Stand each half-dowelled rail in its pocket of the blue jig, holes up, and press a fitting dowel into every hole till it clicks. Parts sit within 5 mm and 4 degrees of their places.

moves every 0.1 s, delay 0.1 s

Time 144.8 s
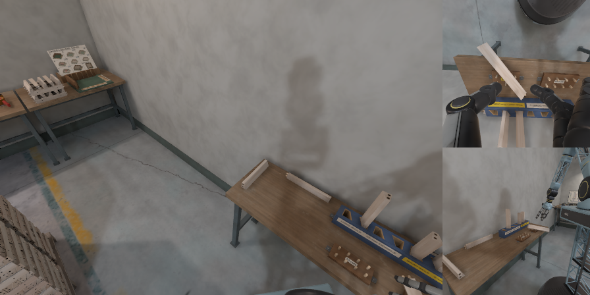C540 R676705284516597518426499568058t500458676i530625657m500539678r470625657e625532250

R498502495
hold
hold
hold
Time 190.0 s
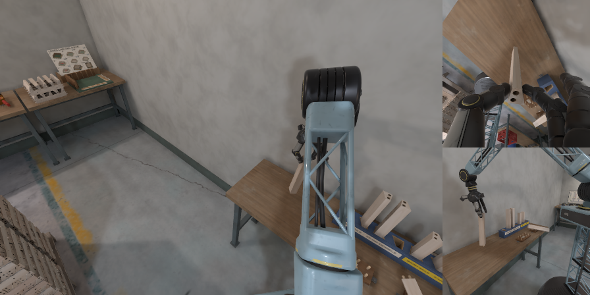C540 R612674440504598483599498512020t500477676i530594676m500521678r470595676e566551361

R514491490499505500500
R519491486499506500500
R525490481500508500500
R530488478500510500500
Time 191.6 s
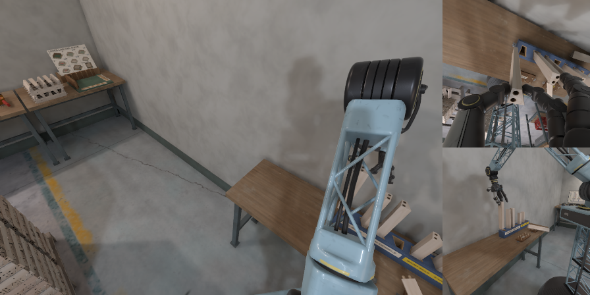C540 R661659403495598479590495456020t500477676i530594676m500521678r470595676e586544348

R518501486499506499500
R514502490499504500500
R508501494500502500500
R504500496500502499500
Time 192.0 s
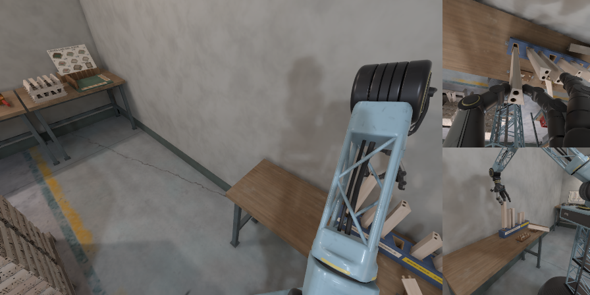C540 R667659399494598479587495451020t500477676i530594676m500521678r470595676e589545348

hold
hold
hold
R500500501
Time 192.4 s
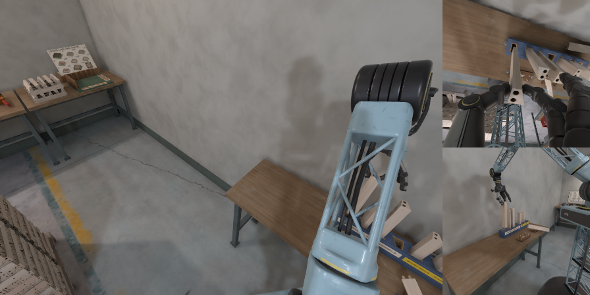C540 R668659398494598479586494450020t500477676i530594676m500521678r470595676e589545348

R500501501
R499504502
R499507502500501500500
R498510503
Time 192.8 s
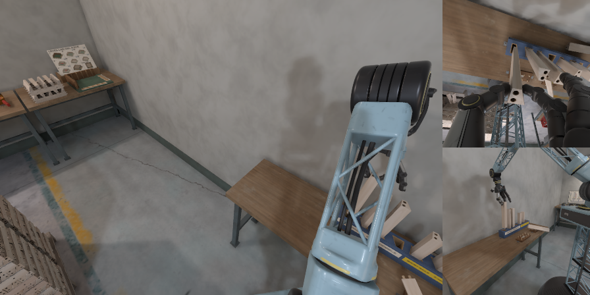C540 R667661399495598479586494450020t500477676i530594676m500521678r470595676e589545348

R499511502500501500500
R499510501
R500509500
R500508500
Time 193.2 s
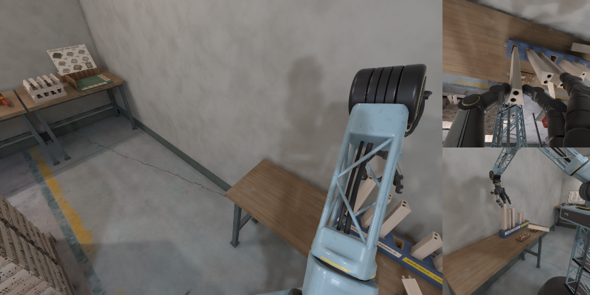C540 R667666400494598479586494449020t500477676i530594676m500521678r470595676e590548350

R500507500
R499506500
R500506500
R503506502500500502500
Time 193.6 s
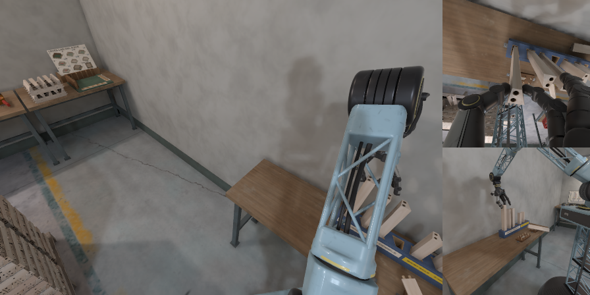C540 R667669400494598479586494449020t500477676i530594676m500521678r470595676e590549351

R506505504499500503500
R508505504498500503500
R507505504498500502500
R504503503499500502500
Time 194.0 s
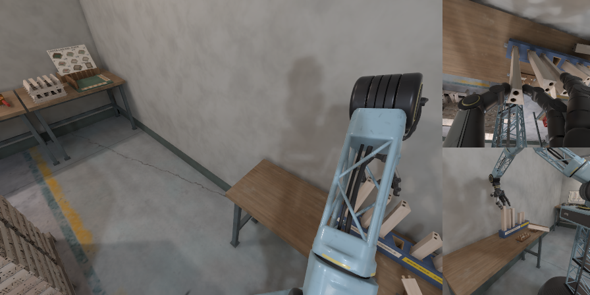C540 R669671401491597477586496449020t500477676i530594676m500521678r470595676e593552353

hold
hold
hold
R499506500497499495500
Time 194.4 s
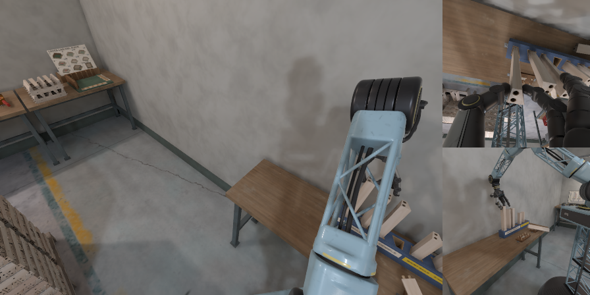C540 R670671402489597477586497449020t500477676i530594676m500521678r470595676e595555354

R498513500494497490500
R496520502491495486500
R496521502491495484500
R498519501492496486500
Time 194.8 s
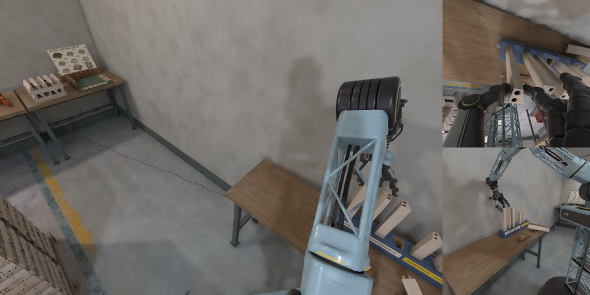C540 R670679402506594467586479454020t500477675i530594676m500521678r470595676e586558361

R499514500494497490500t500510497m500483494
R500507499t500503499m500494498
Rt500499500m500499499
R499502499m500500499
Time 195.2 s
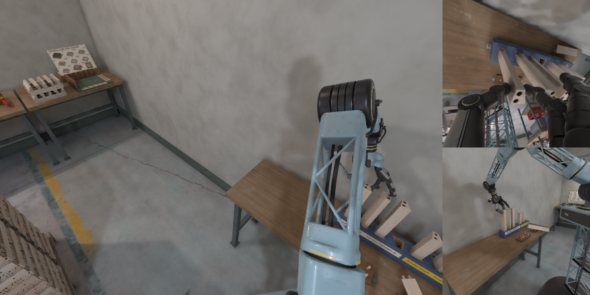C540 R670682402515592463585469457022t500477675i530594676m500523678r470595676e582561365

R499499500t500498500
R499490500m500500499
R500480500500500499500t500496500i500502499m500502500r500502499
R499473499t500493500i500511494m500506500r500511494
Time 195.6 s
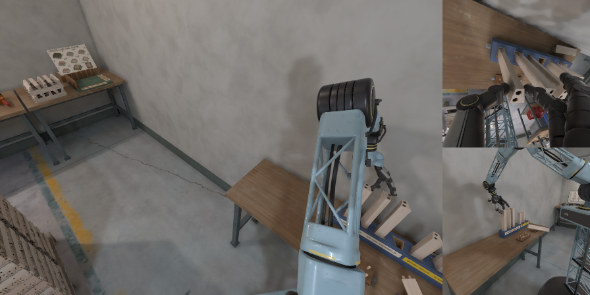C540 R669678402515591463585469458026t500475675i530594676m500524678r470595676e580559364

R497472499500498500500t500493500i500517491r500517491e498484489
R492479497500495503500t500496500i500522487m500504500r500517490
R484489493501490506500i500518489m500501500r500515490
R469497489501481509500i500513490r500513490
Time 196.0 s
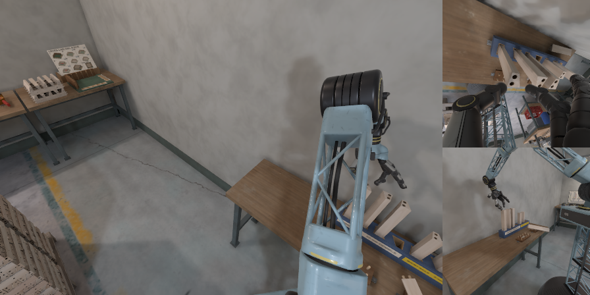C540 R667670401515592464588470462037t500469675i530613666m500529678r470611667e579554360

R456499484502474512500t500497500i500508494m500503500r500510492
R445500481502468514500t500494500m500506500r500507495
R442502479503464515500t500491500i500505496m500509500r500504497
R440505479503462514500t500491500m500509500
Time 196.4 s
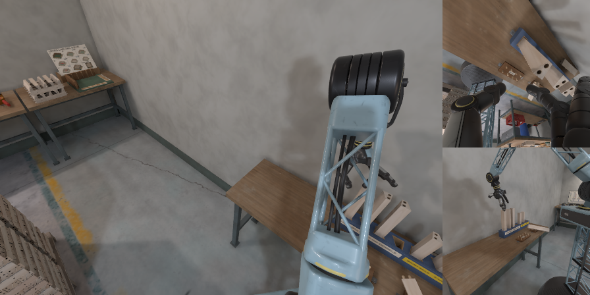C540 R646671394512596473599489505046t500464675i530622659m500534678r470625657e573537345

R440505478503462514500m500506500
R439505478503462513500i500501499r500503498
R440505478504462512500
R440506478504462511500r500503497
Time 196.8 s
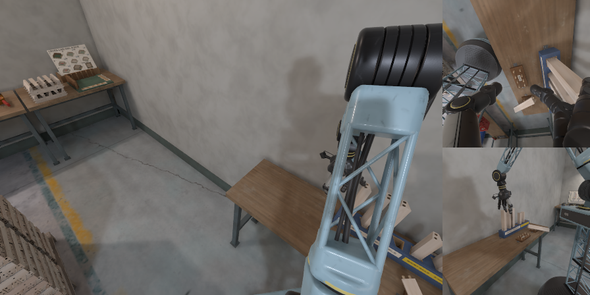C540 R624673386509598482586502551057t500459675i530625657m500539678r470623659e570527333

R440506478505461510500
R440507478505461509500
R441506479505462508500
R445506481505465507500
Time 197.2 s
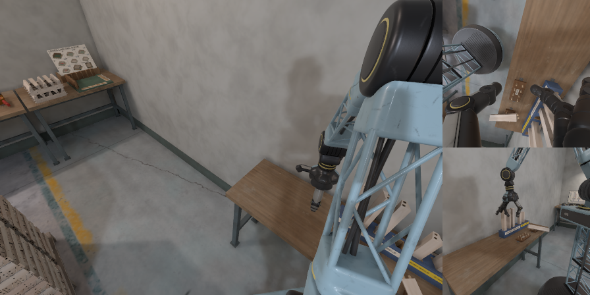C540 R596676376504600493538505592058t500458675i530625657m500539678r470625657e566517315

R452505483505469505500
R466504487504477504500
R478502492503486503500
R490501498501494502500
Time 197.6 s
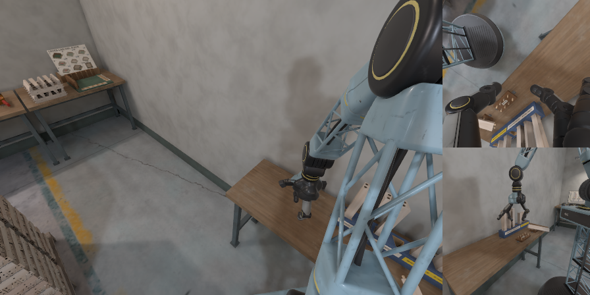C540 R581678371501600500504500600058t500458675i530625657m500539678r470625657e564514308

hold
hold
hold
hold
